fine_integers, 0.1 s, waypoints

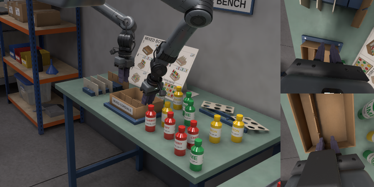R 344 -58 67, 0 34 -94, 100 0 0, 24. L 371 170 110, -6 0 -100, 100 0 -6, 21. Base. Camera -601 -1205 704, 58 73 -37, 79 -61 3
34431,-5826,6694,-20317,-20283,-3535,2387,37107,16997,11012,-21915,-21919,634,2074,0,0,0

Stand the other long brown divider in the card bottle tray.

34445,-5832,6709,-20319,-20286,-3527,2387,41008,26336,11009,-21734,-21756,918,2074,-25,-20,-1
